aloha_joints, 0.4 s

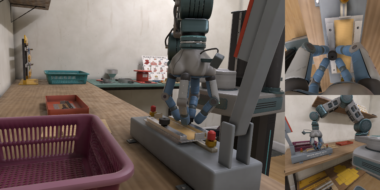R joints 27 -78 30 94 0 55 110, 469 253 97, 0 0 -100, 53 -85 0, 30, tips 0 -24 157, 25 0 158, 0 24 157, -25 0 158. Torso joints 532. Camera 871 664 230, -54 -83 -15, -84 54 3
[0.469, -1.367, 0.527, 1.649, -0.004, 0.966, 1.917, 0.18, 0.000, -0.024, 0.157, 0.025, 0.000, 0.158, 0.000, 0.024, 0.157, -0.025, 0.000, 0.158, 0.532]

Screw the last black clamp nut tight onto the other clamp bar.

[0.478, -1.377, 0.530, 1.641, -0.002, 0.971, 1.042, 0.20, 0.000, -0.025, 0.157, 0.024, 0.000, 0.158, 0.000, 0.025, 0.158, -0.025, 0.000, 0.158, 0.532]
